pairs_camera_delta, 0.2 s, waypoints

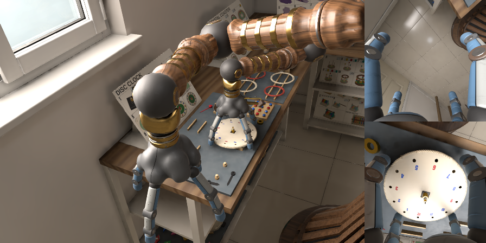R 209 40 1310, 12 80 59, -86 38 -34, 195, tips 0 -109 180, 108 0 180, 0 108 180, -108 0 180. L -14 179 738, 11 80 59, 48 -56 67, 195, tips 0 110 179, 110 0 179, 0 -110 179, -110 0 179. Camera 867, -11 -80 -59

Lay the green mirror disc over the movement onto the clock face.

R: position x=-2 y=-13 z=-8 grip=-13 thumb thumb_x=+0 thumb_y=+10 thumb_z=-1 index index_x=-9 index_y=+0 index_z=-1 middle middle_x=+0 middle_y=-9 middle_z=-1 ring ring_x=+9 ring_y=+0 ring_z=-1 | L: position x=+0 y=+0 z=+0 rotation rx=+0.0 ry=+0.0 rz=+0.1
